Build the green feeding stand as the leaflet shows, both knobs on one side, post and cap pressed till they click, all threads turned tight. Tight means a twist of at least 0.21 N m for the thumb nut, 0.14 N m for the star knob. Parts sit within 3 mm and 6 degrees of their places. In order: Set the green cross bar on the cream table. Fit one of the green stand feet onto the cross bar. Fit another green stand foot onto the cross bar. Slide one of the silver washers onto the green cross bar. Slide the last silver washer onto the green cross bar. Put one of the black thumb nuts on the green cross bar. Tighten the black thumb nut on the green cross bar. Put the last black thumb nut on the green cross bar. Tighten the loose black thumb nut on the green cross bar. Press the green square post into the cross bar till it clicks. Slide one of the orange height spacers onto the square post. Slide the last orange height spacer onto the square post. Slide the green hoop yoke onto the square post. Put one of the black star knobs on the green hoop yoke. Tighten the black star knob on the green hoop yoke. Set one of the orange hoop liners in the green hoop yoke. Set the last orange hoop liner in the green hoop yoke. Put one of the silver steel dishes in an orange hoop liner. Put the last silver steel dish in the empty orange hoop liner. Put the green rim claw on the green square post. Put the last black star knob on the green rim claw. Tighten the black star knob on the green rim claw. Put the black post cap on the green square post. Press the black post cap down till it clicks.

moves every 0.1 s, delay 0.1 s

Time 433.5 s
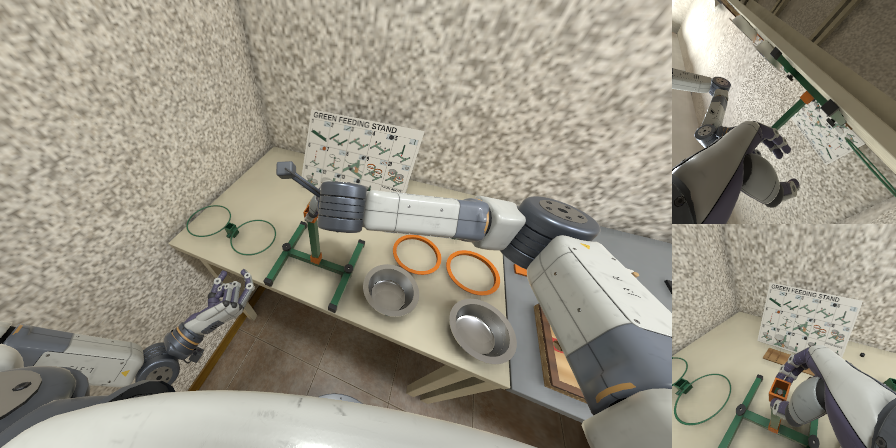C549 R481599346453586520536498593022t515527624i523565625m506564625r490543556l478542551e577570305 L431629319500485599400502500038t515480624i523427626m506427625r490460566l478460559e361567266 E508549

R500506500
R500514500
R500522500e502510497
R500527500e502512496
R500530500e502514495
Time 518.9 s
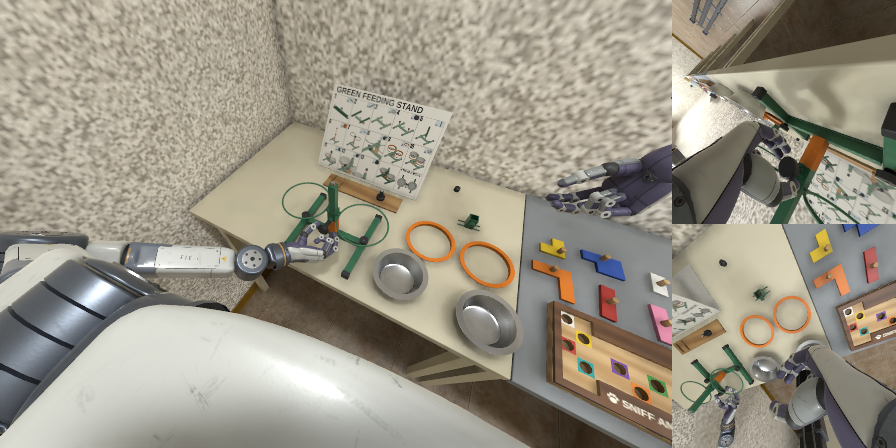C553 R599574324406534507534594497032t515523624i524570626m507570625r490540566l479539560e627559242 L487633343546500589420457541038t515480624i524427626m506426625r490460566l478461559e376584289 E524554

L499501500492500485500
L501499501493500485500
L501499500493500484500
L501499499492500484500
L500499500489500478500
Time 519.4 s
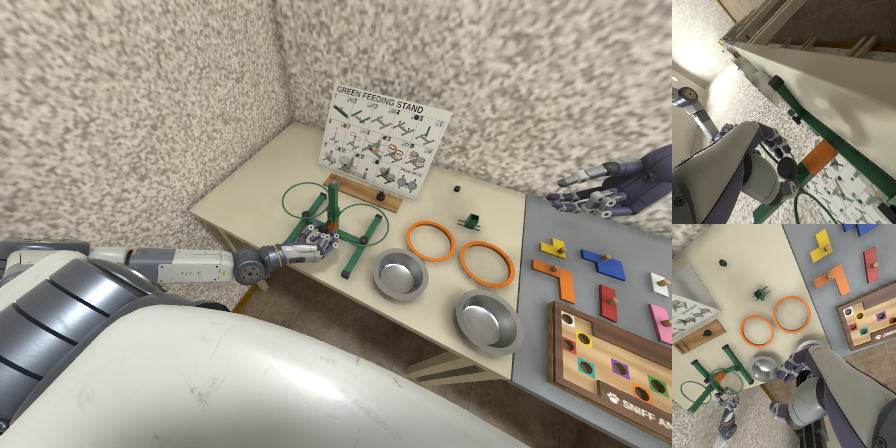C553 R599574324406534507534594497032t515523624i524570626m507570625r490540566l479539560e627559242 L487633343546500589412487545038t515480624i524427626m506426625r490460566l478461559e377584291 E524554

L500499500483500467500
L501500500479500459500
L501500500478500457500
L500500500477500456500t500495500i500505500m500505500
L499499500478499456500
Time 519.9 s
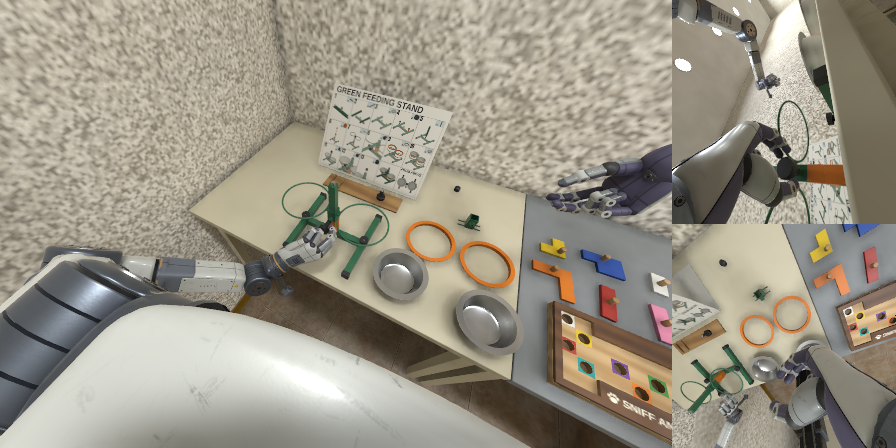C553 R599574324406534507534594497032t515523624i524570626m507570625r490540566l479539560e627559242 L487633343546500589432564535036t515479624i524428626m506428625r490460566l478461559e385596291 E524554

L499499500483499467500t500495500i500506500m500505500
L500500500492499485500t500496500i500506500m500505500
Lt500501500i500501500m500505500
L500500500501500501500m500505500
Lt501496499i499503499m500501499
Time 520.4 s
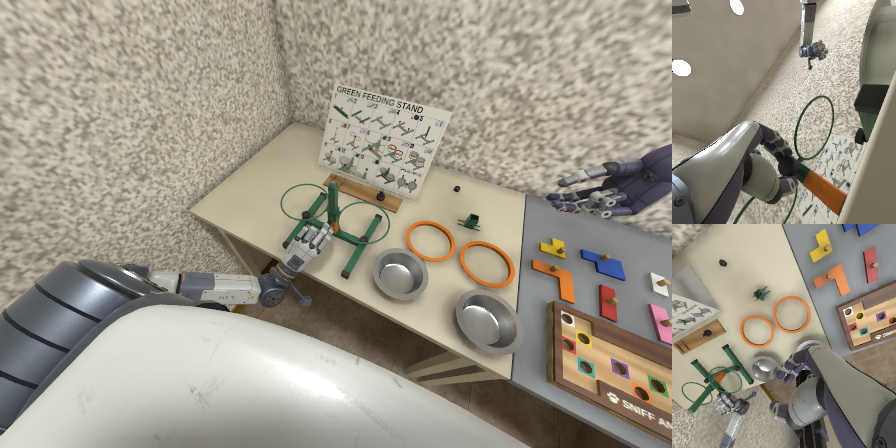C553 R599574324406534507534594497032t515523624i524570626m507570625r490540566l479539560e627559242 L487633343546500589454586524028t514477625i524433626m506435626r490460566l478461559e390603289 E524554

Lt501490499i499506499m500502499r500500499l501500499
L500500501505500511500t501489498i499506499m500503498r500500497l501500497
L500500500514500528500
L500500500520500540500i499507499r500500497l501500497
L500501501522500543500i499507498m500504498r500500497
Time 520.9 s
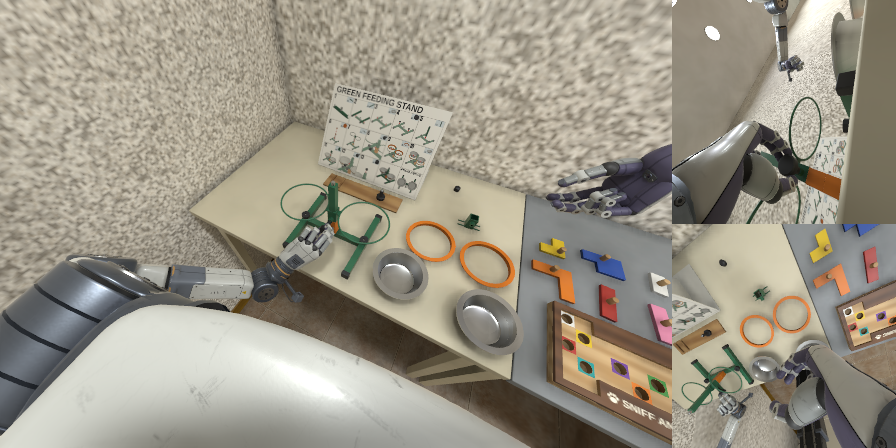C553 R599574324406534507534594497032t515523624i524570626m507570625r490540566l479539560e627559242 L487633343545500589427558537026t515474624i524433626m507434625r490460563l479461556e384595292 E524554

L500501500522500543500t501489498i499508498m500505499r500500497l500500498
L500501500521500541500t501488497m500505498r500500497l500500498
L500501500518501536500r500500497l500500498
L500501500512501526500l500499498e493494492
L500501500508500518500r500499498
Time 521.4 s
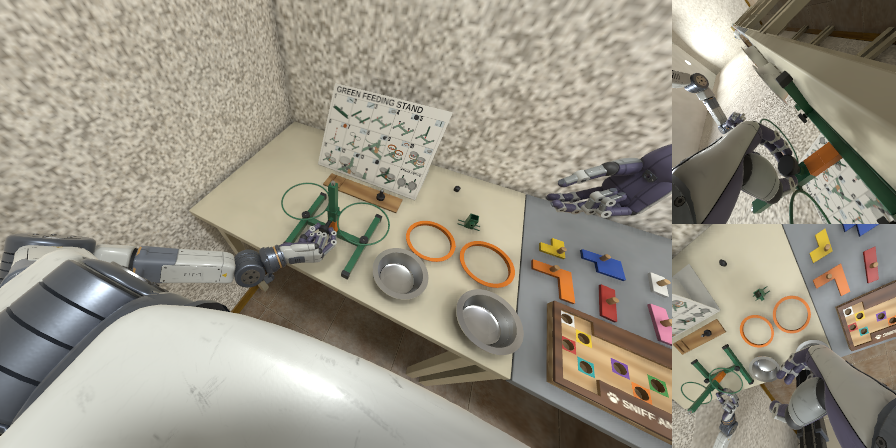C553 R599574324406534507534594497032t515523624i524570626m507570625r490540566l479539560e627559242 L487633343545500589412485545025t514475624i524434626m507435625r490460558l479460553e376584291 E524554

L500501500507500514500e497506486
L500501501507500513500
L500501500507500513500r499499499l500499499e499506490
L500500500508501514500
L501500500509501516500
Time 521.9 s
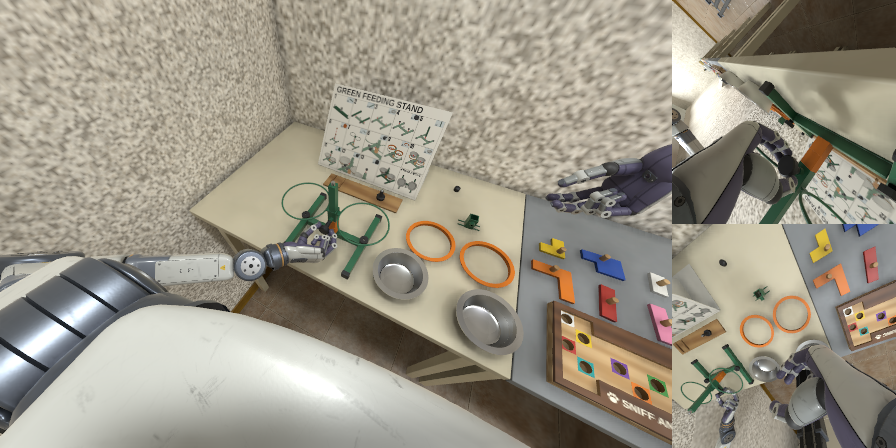C553 R599574324406534507534594497032t515523624i524570626m507570625r490540566l479539560e627559243 L487633343546500589420457541025t514475624i524434626m507435625r490459557l478459551e376586287 E524554

L500501500509500518500r500499499
L499501501509499520500
L499501501510500520500
L499501501512500523500
L499501501515500530500
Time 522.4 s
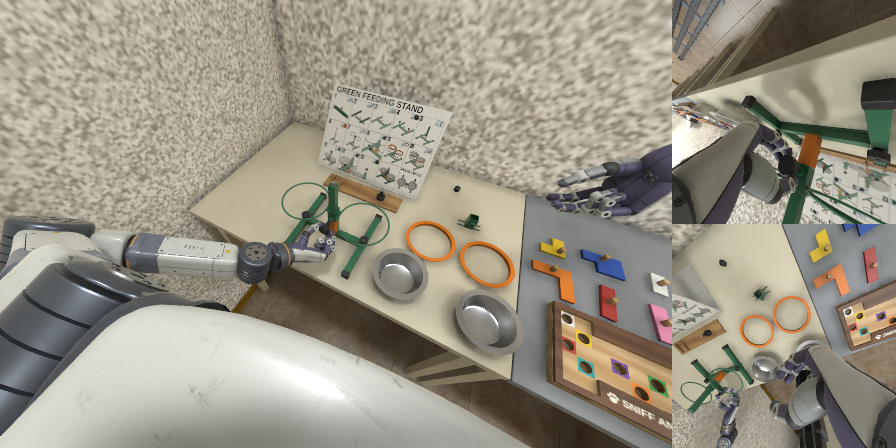C553 R599574324406534507534594497032t515523624i524570626m507570625r490540566l479539560e627559242 L487633343545499589442424529025t514475624i524434626m507435625r490458556l478459551e379580300 E524554

L499501501518500536500
L499501501520500541500
L499501501521500543500
L500501501522500544500
L500501501523500544500
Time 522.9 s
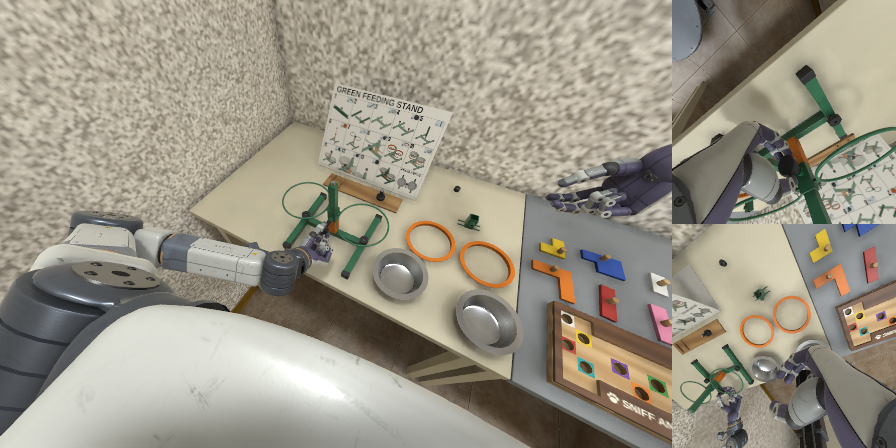C553 R599574324406534507534594497032t515523624i524570626m507570625r490540566l479539560e627559242 L486634343546500589513401494025t514475624i524434626m507435625r490458556l478459551e393592308 E524554

L499500501523500543500
L499500501520499539500
L500499500512499523500t500487497m499503499r500499499
L500499500505499508500
L500500500
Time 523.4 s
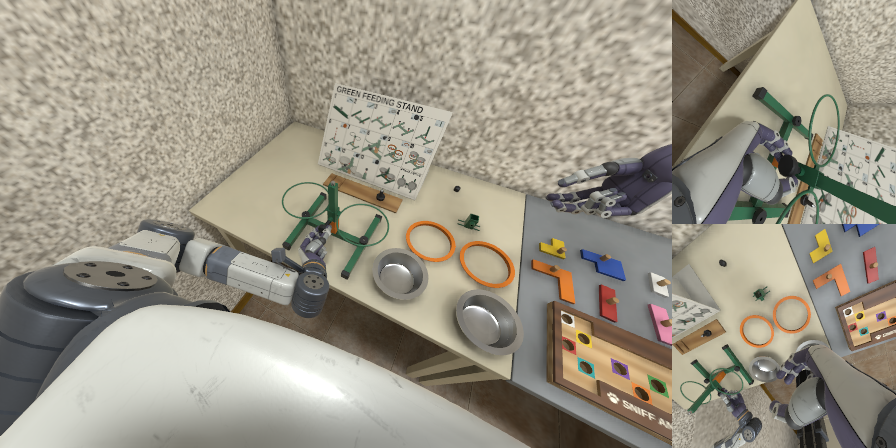C553 R599574324406534507534594497032t515523624i524570626m507570625r490540566l479539560e627559242 L486634343546501589561427469025t514475624i524434626m506435625r490457556l478459551e406601311 E524554

hold
Lt500491498i500505498m500503499
Lt500497500i500501500m500501500
L500500501499500499500t500501500i500499500m500499500
Lt500503500i499497500m500496500
L500500500497500495500t500505500i500494500m500494500r500500501
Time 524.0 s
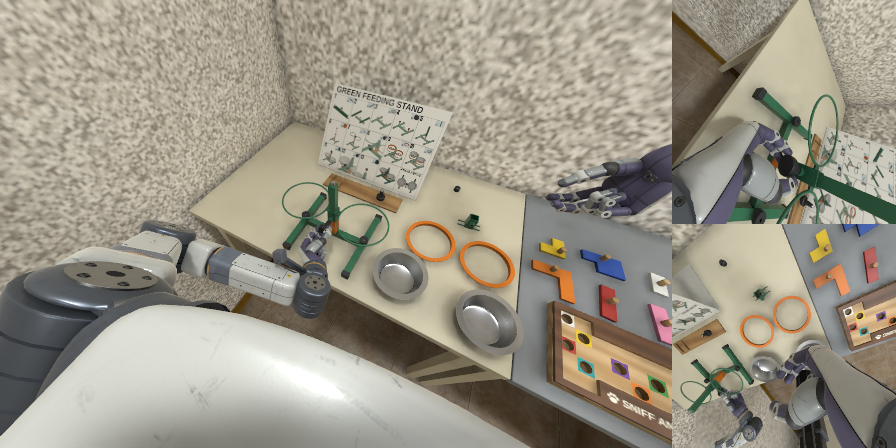C553 R599574324406534507534594497032t515523624i524570626m507570625r490540566l479539560e627559242 L486634344545501589560426470028t514476625i524433626m506434625r490457556l478459551e406601311 E524554

L500500500490500479500t501506500i500493500m500493500r500501502l501502503e484488499
L500501500482500464500t501502500i500496500r500502506l500502505
L500500500478500457500r500501504l500501504
L500500499477500456500r500503504l500500502
L500500499478500456500i500501500r500502504l500500502
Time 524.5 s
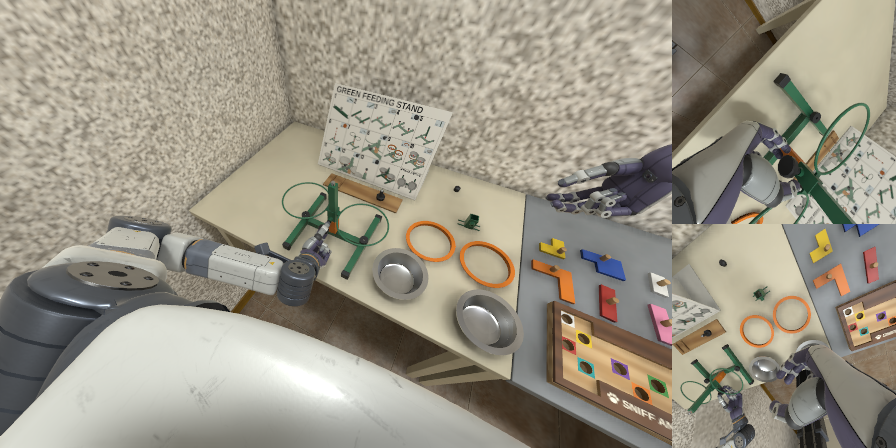C553 R599574324406534507534594497032t515523624i524570626m507570625r490540566l479539560e627559242 L487634344545500589511401494039t515480624i523426626m506426625r490459561l478460555e391590307 E524554

L501499499478501457500
L501499499479501460500
L500500500481501462500r500499501l501500502
L500500500485501469500m501500500r500499501
L500501499488501477500r500499501
